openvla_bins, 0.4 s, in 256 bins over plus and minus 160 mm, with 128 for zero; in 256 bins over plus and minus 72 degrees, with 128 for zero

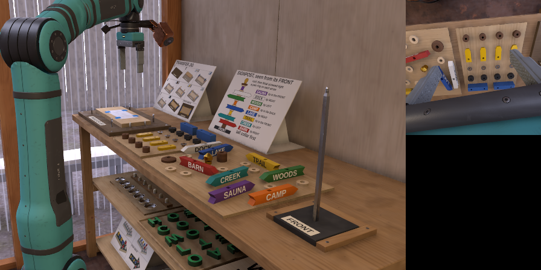R -251 -236 1474, -1 97 26, -63 -21 75, 110. Camera 1288, 1 -97 -26

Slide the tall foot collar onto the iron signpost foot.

175 156 121 144 118 108 255
